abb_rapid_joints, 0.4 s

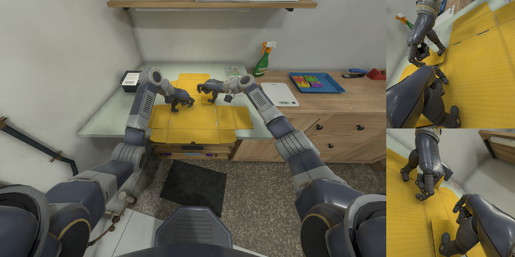R joints 20 63 -55 46 98 -52 -61, 686 -45 20, 21 37 -90, 45 78 43, 32, tips 18 15 109, 15 81 110, 6 44 75, -10 40 66, -21 39 60. L joints 3 51 -14 63 40 -88 -46, 607 64 2, 1 -1 -100, -47 88 -1, 34, tips 15 -13 109, 15 -80 110, 6 -43 74, -10 -40 66, -21 -39 60. Torso joints 504. Base. Camera 105 2 507, 60 1 -80, 2 -100 0
T_ROB_R: MoveAbsJ [19.9,63.1,-54.7,45.9,97.7,-52.4,-60.8], vmax, fine, tool0;
T_ROB_R: g_MoveTo 32.1;
T_ROB_R: Set_thumb [18.0,15.1,108.9];
T_ROB_R: Set_index [15.1,80.8,110.5];
T_ROB_R: Set_middle [6.1,43.5,74.7];
T_ROB_R: Set_ring [-9.7,39.8,66.3];
T_ROB_R: Set_little [-21.1,39.1,60.0];
T_ROB_L: MoveAbsJ [2.7,51.2,-13.7,63.2,39.9,-87.7,-46.0], vmax, fine, tool0;
T_ROB_L: g_MoveTo 33.6;
T_ROB_L: Set_thumb [15.1,-13.4,109.0];
T_ROB_L: Set_index [15.2,-80.5,110.2];
T_ROB_L: Set_middle [6.1,-43.4,74.2];
T_ROB_L: Set_ring [-10.0,-40.0,66.4];
T_ROB_L: Set_little [-21.3,-39.3,59.7];
Set_torso [504.4];
Set_base [0.0,0.0,0.0];

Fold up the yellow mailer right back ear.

T_ROB_R: MoveAbsJ [20.6,67.8,-57.3,46.7,97.2,-54.8,-55.1], vmax, fine, tool0;
T_ROB_R: g_MoveTo 34.9;
T_ROB_R: Set_thumb [15.8,12.0,110.0];
T_ROB_R: Set_index [14.9,80.6,111.2];
T_ROB_R: Set_middle [6.5,43.3,74.3];
T_ROB_R: Set_ring [-9.8,39.7,66.2];
T_ROB_R: Set_little [-20.9,39.1,60.1];
T_ROB_L: MoveAbsJ [2.6,50.7,-13.8,62.2,39.8,-86.9,-46.5], vmax, fine, tool0;
T_ROB_L: g_MoveTo 32.0;
T_ROB_L: Set_thumb [16.5,-15.6,110.5];
T_ROB_L: Set_index [14.3,-81.2,111.6];
T_ROB_L: Set_middle [6.3,-43.3,74.6];
T_ROB_L: Set_ring [-10.2,-40.0,66.9];
T_ROB_L: Set_little [-21.0,-39.4,59.7];
Set_torso [502.6];
Set_base [0.0,0.1,0.0];
